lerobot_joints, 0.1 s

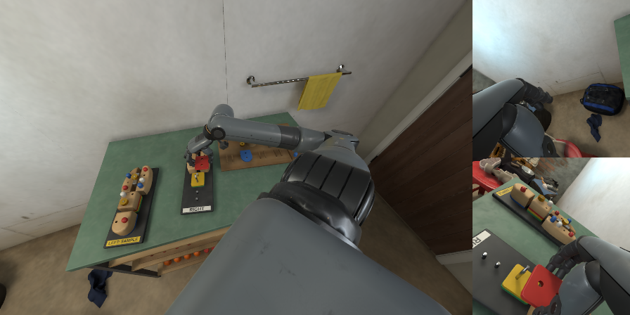R joints -10 65 -1 129 72 -62 -13, 458 -292 123, -1 -1 -100, 71 70 -1, 51, tips 17 12 123, 27 80 125, 6 80 124, -13 42 57. L joints -10 63 45 133 75 -98 20, 414 443 356, 0 0 -100, -100 0 0, 96, tips 17 13 122, 29 -106 123, 6 -107 125, -18 -107 121. Torso joints 660. Base. Head -52 50. Camera 97 -61 630, 39 -51 -77, -79 -61 0
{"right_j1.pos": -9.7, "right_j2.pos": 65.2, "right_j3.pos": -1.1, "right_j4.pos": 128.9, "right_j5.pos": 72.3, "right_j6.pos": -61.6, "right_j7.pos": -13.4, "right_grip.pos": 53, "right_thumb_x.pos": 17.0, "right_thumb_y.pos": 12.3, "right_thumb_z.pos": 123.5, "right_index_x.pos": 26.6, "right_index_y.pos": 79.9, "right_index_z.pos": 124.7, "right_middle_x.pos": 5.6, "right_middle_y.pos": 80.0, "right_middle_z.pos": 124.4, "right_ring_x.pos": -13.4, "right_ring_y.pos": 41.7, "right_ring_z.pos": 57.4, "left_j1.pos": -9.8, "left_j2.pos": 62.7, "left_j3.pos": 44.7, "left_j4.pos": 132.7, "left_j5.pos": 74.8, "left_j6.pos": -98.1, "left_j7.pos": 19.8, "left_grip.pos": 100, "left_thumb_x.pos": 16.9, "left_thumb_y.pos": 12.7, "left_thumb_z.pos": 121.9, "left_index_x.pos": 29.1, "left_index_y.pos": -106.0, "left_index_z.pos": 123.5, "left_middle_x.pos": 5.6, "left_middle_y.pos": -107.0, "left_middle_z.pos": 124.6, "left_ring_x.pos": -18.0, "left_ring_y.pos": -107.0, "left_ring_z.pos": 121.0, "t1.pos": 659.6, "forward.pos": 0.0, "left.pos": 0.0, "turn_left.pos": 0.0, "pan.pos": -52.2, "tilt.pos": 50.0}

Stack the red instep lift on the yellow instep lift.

{"right_j1.pos": -5.6, "right_j2.pos": 63.1, "right_j3.pos": -8.3, "right_j4.pos": 129.9, "right_j5.pos": 66.1, "right_j6.pos": -60.4, "right_j7.pos": -8.1, "right_grip.pos": 38, "right_thumb_x.pos": 18.1, "right_thumb_y.pos": 26.5, "right_thumb_z.pos": 121.8, "right_index_x.pos": 25.6, "right_index_y.pos": 72.7, "right_index_z.pos": 123.9, "right_middle_x.pos": 5.6, "right_middle_y.pos": 73.7, "right_middle_z.pos": 122.7, "right_ring_x.pos": -13.4, "right_ring_y.pos": 42.3, "right_ring_z.pos": 56.1, "left_j1.pos": -9.8, "left_j2.pos": 62.7, "left_j3.pos": 44.8, "left_j4.pos": 132.8, "left_j5.pos": 74.9, "left_j6.pos": -98.2, "left_j7.pos": 19.9, "left_grip.pos": 100, "left_thumb_x.pos": 16.9, "left_thumb_y.pos": 12.7, "left_thumb_z.pos": 121.9, "left_index_x.pos": 29.1, "left_index_y.pos": -106.0, "left_index_z.pos": 123.5, "left_middle_x.pos": 5.6, "left_middle_y.pos": -107.0, "left_middle_z.pos": 124.6, "left_ring_x.pos": -18.0, "left_ring_y.pos": -107.0, "left_ring_z.pos": 121.0, "t1.pos": 659.6, "forward.pos": 0.0, "left.pos": 0.0, "turn_left.pos": 0.0, "pan.pos": -52.2, "tilt.pos": 50.0}
